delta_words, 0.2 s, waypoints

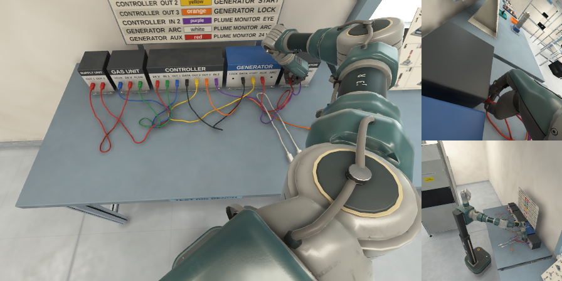R 333 581 613, 7 99 7, 99 -6 -15, 7, tips 14 33 124, 24 55 126, 7 54 125, -10 43 56, -22 42 51. Base. Head -37 60. Camera 1440, 0 87 49, 100 0 0

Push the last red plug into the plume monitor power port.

R left 1 away 1 tipaway 0 close 7t503519494i497489496m498492496r500500500l501500500 B500500500 E500500
